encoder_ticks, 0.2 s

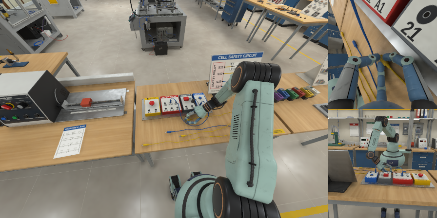R joints 24 51 98 49 64 21, 424 -28 14, -7 73 -68, 8 -67 -74, 10, tips 0 -14 144, 11 3 143, -14 4 144. Torso joints 275. Base. Camera 44 200 715, 58 -8 -81, -14 -99 0
2317,2630,3158,2606,2776,2285,10,0,-14,144,11,3,143,-14,4,144,275,0,0,2048

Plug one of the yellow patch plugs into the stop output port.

2315,2638,3153,2606,2776,2286,0,0,-9,142,5,3,140,-5,3,140,275,0,0,2048
